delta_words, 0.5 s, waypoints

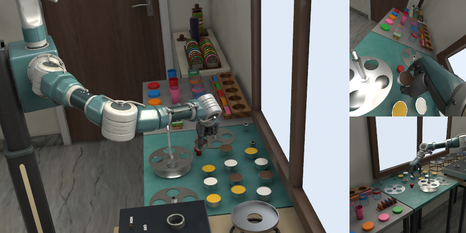R 23 851 1448, -16 99 3, 18 0 98, 27, tips 15 18 124, 15 76 125, 6 43 67, -9 40 59, -21 40 53. Base. Camera 1745, -4 46 89, 100 9 0

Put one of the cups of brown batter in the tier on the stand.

R left 56 up 3 near 14 tipaway 0 close 15t501512498i501488498m500501497r499502498l500501498 B500500500
